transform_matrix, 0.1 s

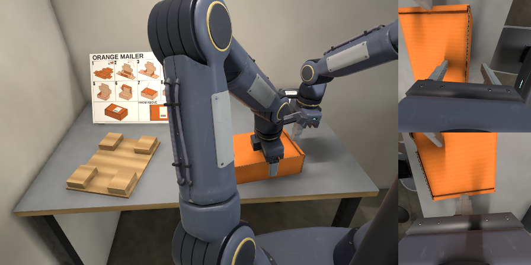R 456 -121 89, 4 11 -99, 100 2 4, 0. L 373 -4 79, 20 -14 -97, -98 -2 -20, 80. Base. Camera -176 226 596, 82 -5 -58, -10 -99 -6
right matrix: -0.025 0.999 0.038 0.456 0.993 0.020 0.114 -0.121 0.114 0.041 -0.993 0.089; gripper: 0.000
left matrix: -0.007 -0.980 0.200 0.373 -0.990 -0.021 -0.140 -0.004 0.142 -0.199 -0.970 0.079; gripper: 0.080
base: 0.000 0.000 0.000

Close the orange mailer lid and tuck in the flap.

right matrix: -0.014 1.000 -0.006 0.456 1.000 0.014 0.000 -0.119 0.000 -0.006 -1.000 0.090
left matrix: -0.007 -0.982 0.190 0.373 -0.990 -0.020 -0.139 -0.004 0.141 -0.189 -0.972 0.084
